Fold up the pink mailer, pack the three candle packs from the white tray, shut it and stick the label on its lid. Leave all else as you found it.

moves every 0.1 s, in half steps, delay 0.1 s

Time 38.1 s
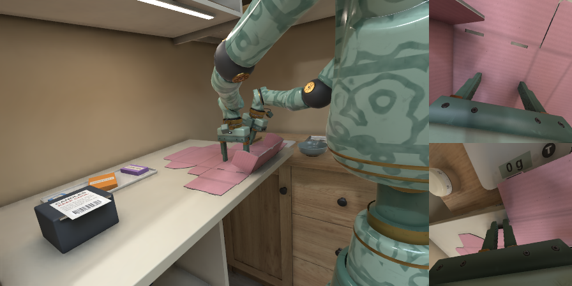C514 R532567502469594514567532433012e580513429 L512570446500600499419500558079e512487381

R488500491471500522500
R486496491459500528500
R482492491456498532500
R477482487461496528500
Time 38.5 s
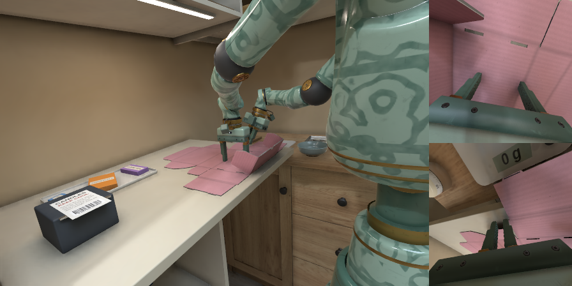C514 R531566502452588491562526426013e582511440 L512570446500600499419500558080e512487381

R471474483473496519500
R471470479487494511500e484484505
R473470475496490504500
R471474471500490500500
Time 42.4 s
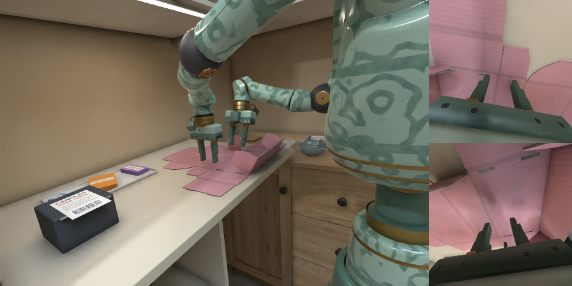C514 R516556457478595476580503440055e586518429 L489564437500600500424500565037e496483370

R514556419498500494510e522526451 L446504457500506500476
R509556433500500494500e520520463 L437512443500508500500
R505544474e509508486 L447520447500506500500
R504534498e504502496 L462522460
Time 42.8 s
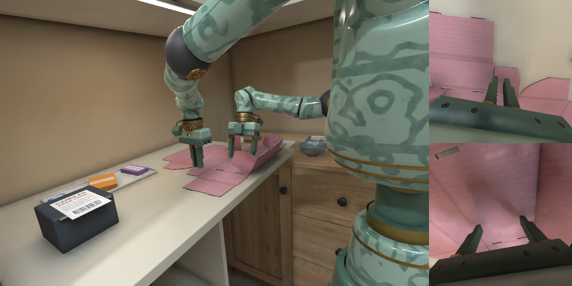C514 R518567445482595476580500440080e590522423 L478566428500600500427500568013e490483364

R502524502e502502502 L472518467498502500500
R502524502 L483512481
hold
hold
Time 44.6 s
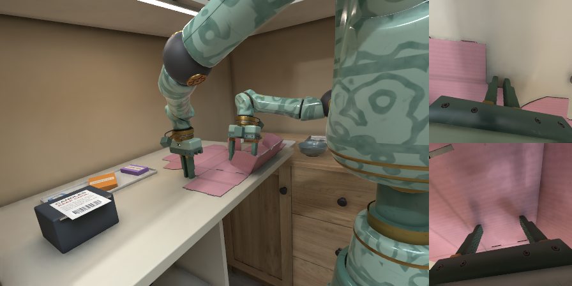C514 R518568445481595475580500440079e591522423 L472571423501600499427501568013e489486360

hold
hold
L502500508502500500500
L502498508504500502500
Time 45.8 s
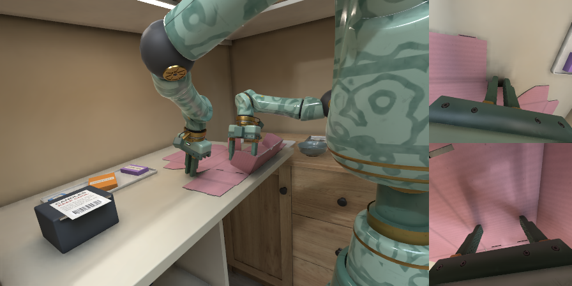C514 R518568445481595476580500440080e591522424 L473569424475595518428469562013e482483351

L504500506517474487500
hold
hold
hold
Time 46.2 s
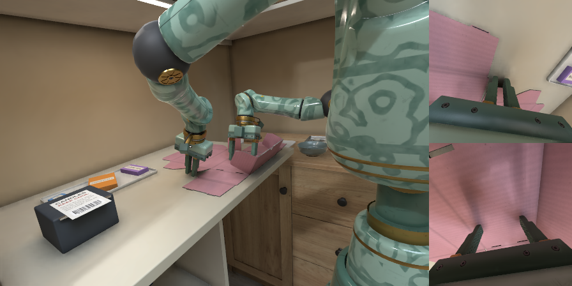C514 R518568445481595476580501440080e591522424 L473568424477594525416468544013e481485346

L504500508513500489500
L505498510527500479500
L507496510537500472500
L509488514543500470500
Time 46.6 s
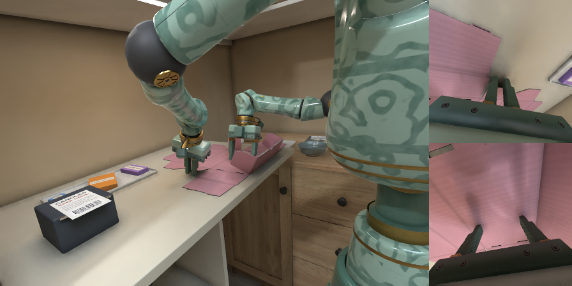C514 R518568446481595476580501440080e591522424 L473568424487592537413471540012e480486341

L511480517537502474500e492504456
L511474521525504481500
R502522498498498500500 L511470527513508489500
L514470531506510498500
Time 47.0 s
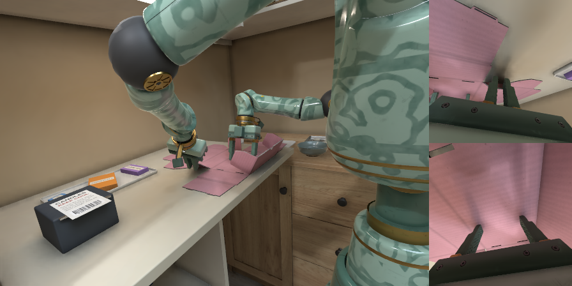C514 R518568446481595476580501439080e591522424 L476564428502582557409477536013e478487332

L520474537500510502500
L524480541498510502500
L526490543498508500500
L530502547498506498500
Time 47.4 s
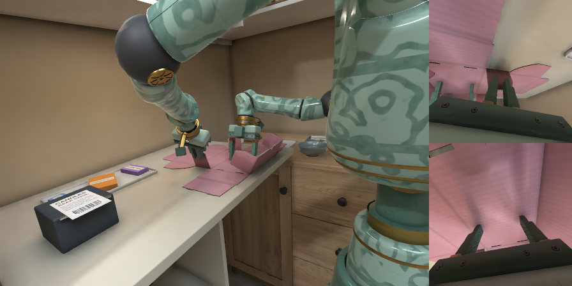C514 R518568446481595476580501439080e591522424 L481558436506581558413477543013e478485337

L530514547500500502500
L528526543503494510500
L524532533503492514500
L517532525501492512500
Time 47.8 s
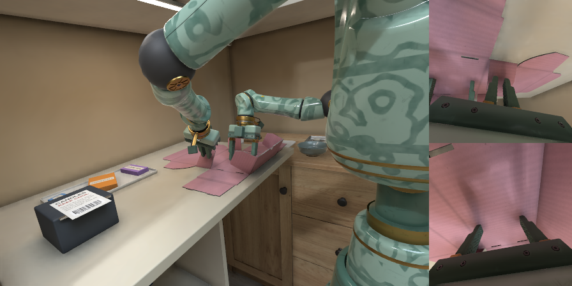C514 R518568446481595476580501439080e591522424 L488562446501581558413471541013e484489348

L511526519496496508500
L509520514494502502500
L504512508496502500500
L500504502498500500500
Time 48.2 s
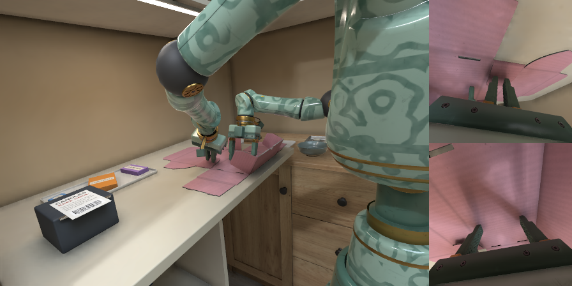C514 R518568446481595476580501439080e591522424 L490567449498583556414470541013e487491353

L498502500
hold
hold
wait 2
L498504500
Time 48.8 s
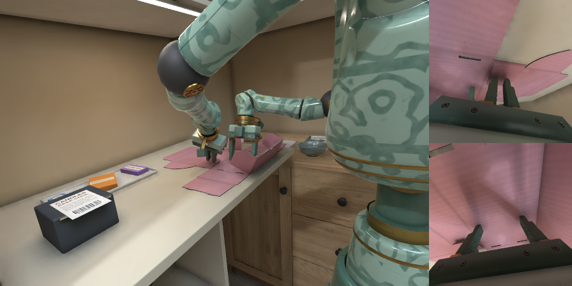C514 R518568446481595475580501439080e591522424 L490567449497583556414470541013e487491353

hold
hold
L502488504492502502500
L508472506482504505500
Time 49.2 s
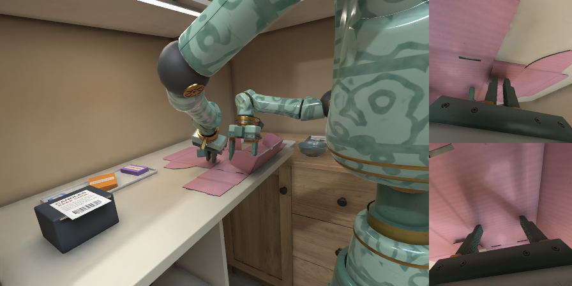C514 R518568446481595475580501439080e591522424 L490567449497583555414470542013e487490354

L512460509476504505500
L510454507470504508510
L493448490458504510500
L479444475448504511539
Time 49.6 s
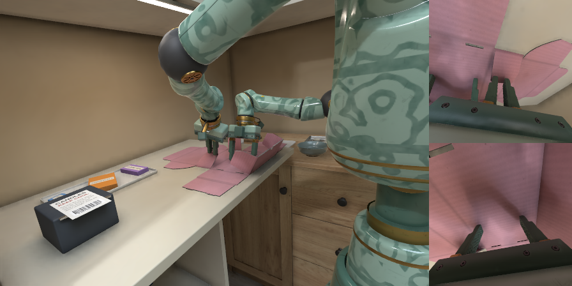C514 R518568446481595476580501439080e591522424 L492557449494593537417475550023e488480363

L470452467452502506500e514444545
L470468465464502504530
L474488469480502503500
L481502475492500500526
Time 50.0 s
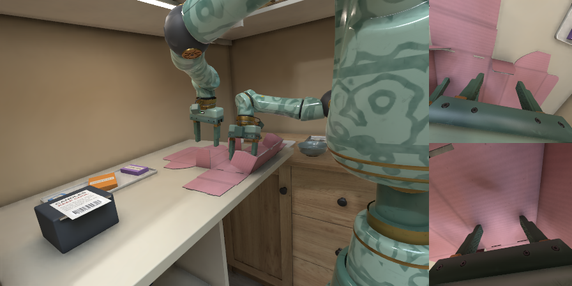C514 R518568446481595475580501439080e591522424 L486548442490599508419487557082e489472369

L485510483498500500500
L487510489
L494506494
hold
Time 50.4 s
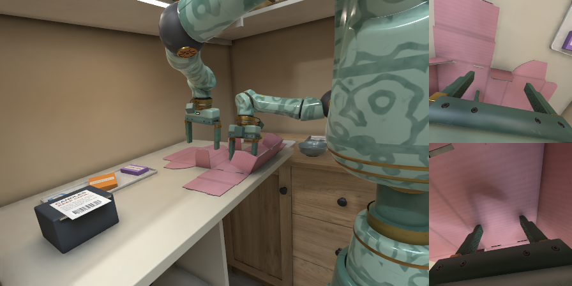C514 R518568446481595476580501439080e591522424 L484549438489599507419487558108e488473366

hold
hold
R502524498 L498520504
R504524500 L498540506500502500500
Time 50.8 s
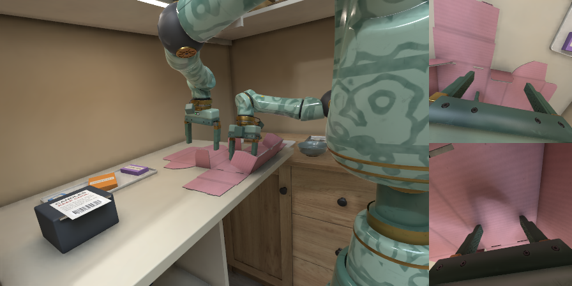C514 R518568446481595476580501439080e591522424 L484550438489599507419487558108e487473366

R504526500 L498550506
L498552506500502500500
L498550504
L500544502
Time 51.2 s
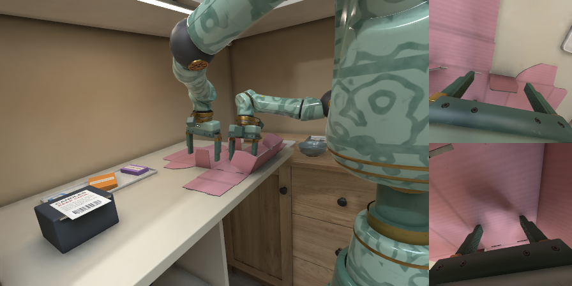C514 R518568446481595475580501439080e591522424 L484561439490599507420488559108e492479368

L508524496
L517502487498500496500
L521482483491500488500
L523468483485500481500
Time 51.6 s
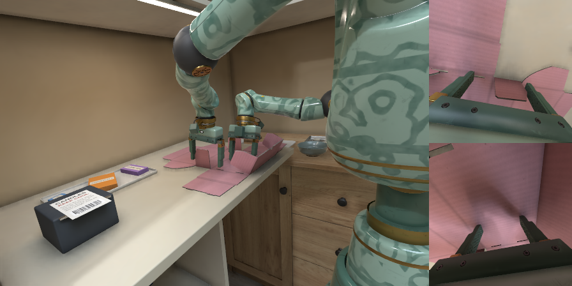C514 R518568446480595475580501439080e591522424 L486564437491599506420490559110e493482368

L529462482481500473500
L533460480476502467500
L535464478476504469500
L537472474481506473500
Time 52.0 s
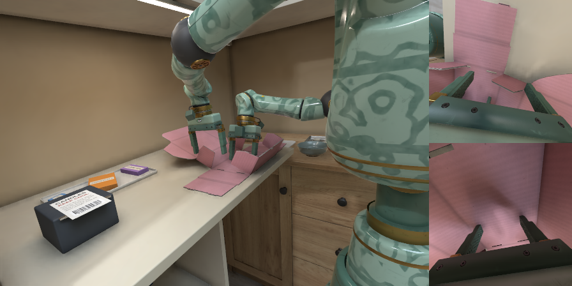C514 R518568446481595475580500440080e591522424 L491554434510599492420512559110e492478369

L542486468489506483500e485490487
L546498466496506492500
L533508474
L515512487
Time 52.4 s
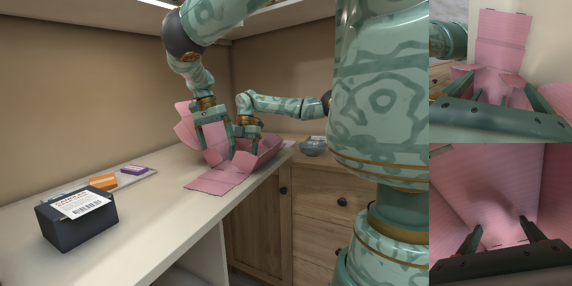C514 R518568446481595475580501440080e591522424 L499549428516598489423519561109e488475366

hold
hold
L519516485498502496500
L533520474500504500500
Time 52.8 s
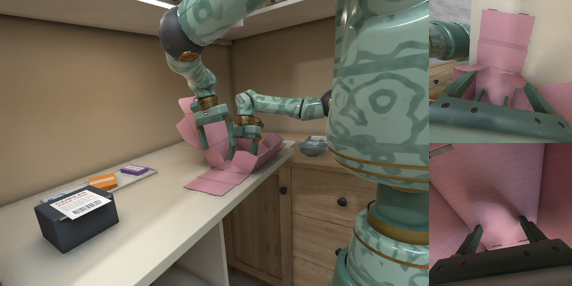C514 R518568446481595475580501440080e591522424 L499549427516598489423519561109e488475365

L535526472504504506500
L529530477507502512500
L519528485502500506500
L508526494498500498500
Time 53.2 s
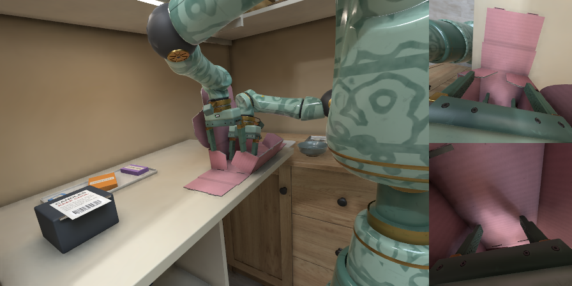C514 R518568446481595475580501440080e591522424 L506551423506600495423508563108e484475360

R502524498 L500530500498500500500
R502520496500498498500 L496532504500500504484
R504514494 L492534506502500506500
R503508490498496500500 L490536508504500508475
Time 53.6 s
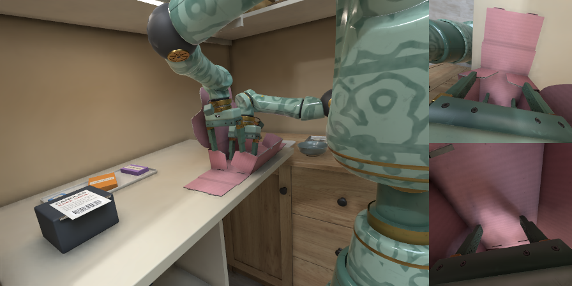C514 R518568446481595476580501440080e591522424 L505552423506600495423508564090e484475360

R503502488 L492534506507500510500
R501500490 L496528502504498508500
R500498496 L498530500
hold
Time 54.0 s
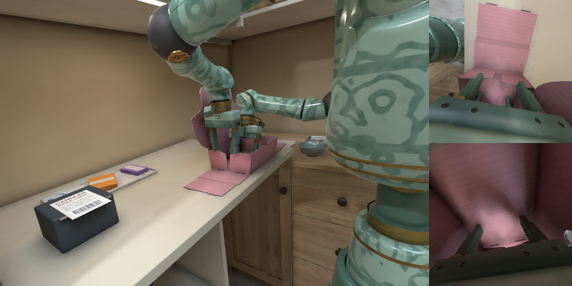C514 R519568444481595475581500441080e592522423 L503553425501600500423501564073e484475360

R498500502500498498500
L502530496498500500500
R498502502500500500500
hold
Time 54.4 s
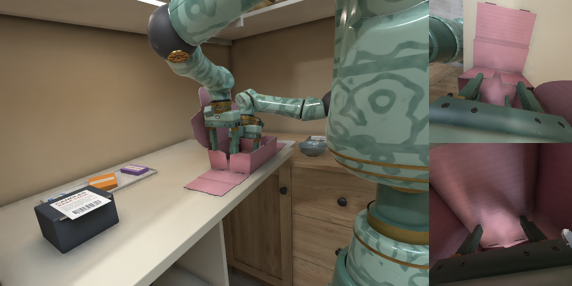C514 R519568444482595475581500442080e591522423 L503553425500600500423500564073e484475360

hold
hold
hold
R498500502
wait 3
R505480510506500496500
R511458517513500489500
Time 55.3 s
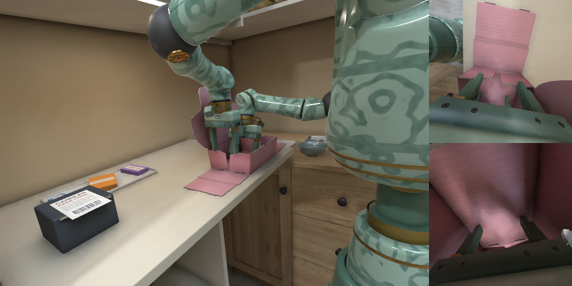C514 R519568444482595475581500442080e592522423 L503553426500600500423500564073e484475360

R515446521515500487500 L502528494
R518440529517500487491e509488560
R526436543519500485500e514482579
R537438556517500485477e519474591 L504528494
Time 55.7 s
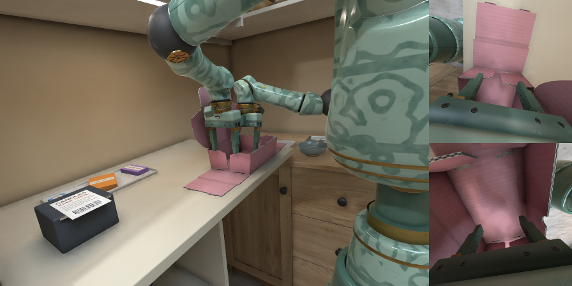C514 R522556448490599487581501442071e593521431 L503553426500600500423500564073e484475360

R548446570513500487500
R556458581511500489480
R561478589
R563496595502500498481
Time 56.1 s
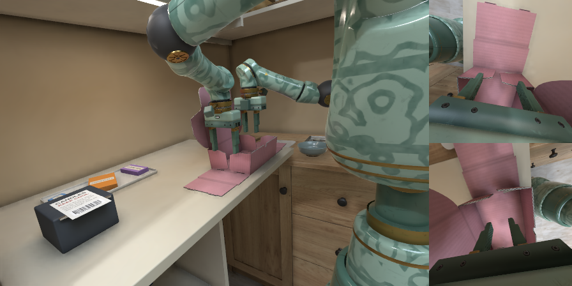C514 R532544462499600499581501442028e599515451 L503553426500600500423500564073e484475360

R565506599
R565512599498500500493e545492528
R563518597496500504500
R561526593493500512500e526510495
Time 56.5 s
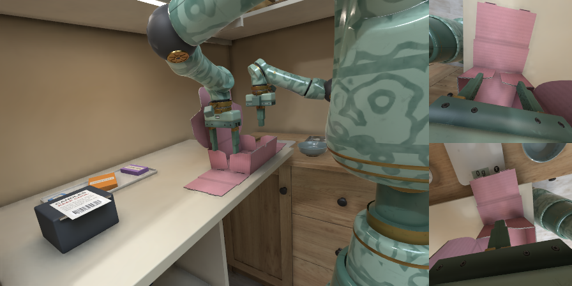C514 R547545484499600499581500442000e610514458 L503553425500600500423500564073e484475360

R559546587481502529500e511524473
R554566581472504545500e486524465
R541586558469506552500e464514470
R524592531472506547500e457500484
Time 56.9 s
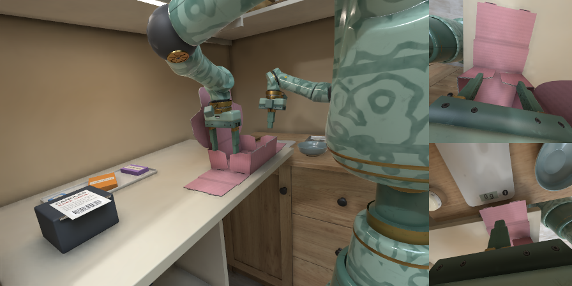C514 R560554504478596486579509440000e612517455 L503553425500600500423500564073e484475360

R507560510485504529500e472496495
R498522498496502508500
hold
hold
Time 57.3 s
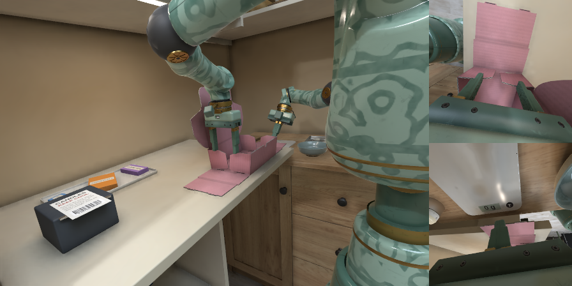C514 R563566508456586474574519436000e607516453 L503553426500600500423500564073e484475360

hold
hold
R498516498500492502500
R496528494498484506500e485486511
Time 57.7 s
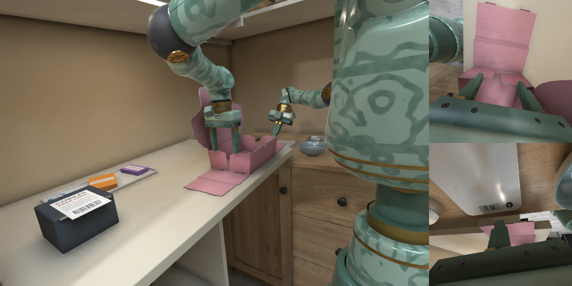C514 R563567508456586475574518435000e607517453 L503553426500600500423500564073e484475360

R491530488496484508500e478484509
R485524483494488506500e478488505
R483512481494492504500e480496497
R483498479494496504500e481502489
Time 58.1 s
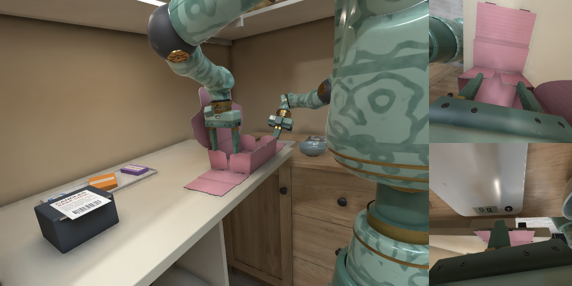C514 R562572506455583467580521443000e603514455 L503553426500600500423500564073e484475360

R485478481e483504483
R485460483496500502500e485506483
R485454483
R487458489
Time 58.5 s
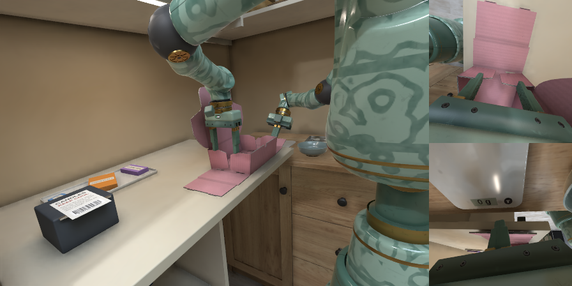C514 R560568503454581465580521444000e600514452 L504553426500600500423500564073e484475360

R487466489496498502500
R485472483492498504500
R481482475490498507500
R476492469488498507500
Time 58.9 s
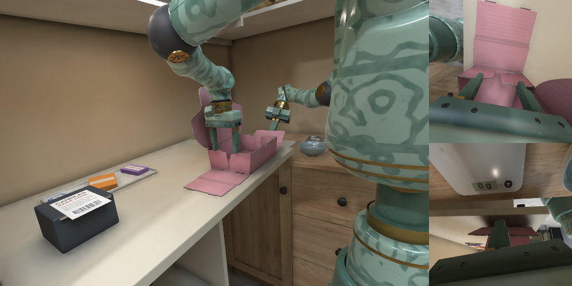C514 R557560499453580462580521444000e600516450 L504553426500600500423500564073e484475360

R474490467492498504500
R472486465
R468484458500500500500
R468480460506500498500
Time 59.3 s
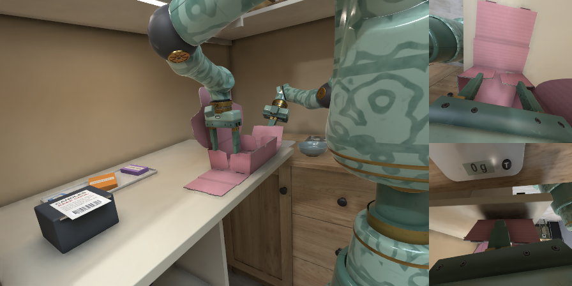C514 R553557493451576458580521444000e599518446 L504553426500600500423500564073e484475360

R472474459520498499500
R474466461536492504510
R478468465548466508507
R483476473556440507516
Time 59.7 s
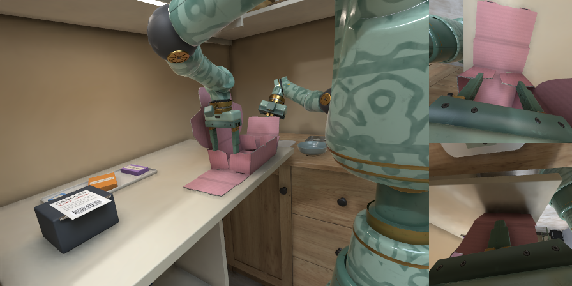C514 R547551483451582470581530450000e597522434 L503553426500600500423500564073e484475360

R489484483560430503500 L502528492
R491486488560428501526e540514500 L502528492498500500494
R494484492562430499500
R494480494564432497517 L502526492
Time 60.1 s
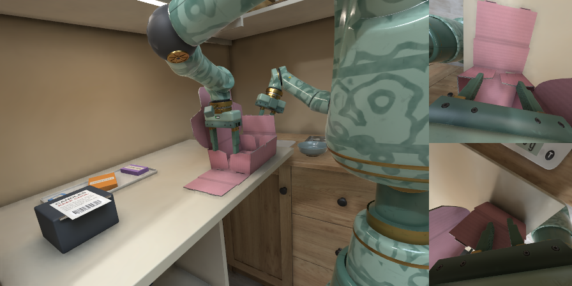C514 R544546478460591490589541520031e605526431 L504553426500600501423500564065e484476360

R488476497564434493500
R482474499562436489514 L504528492496500500494
R475486489540448494500
R471504477514466499500 L504524494498498498500
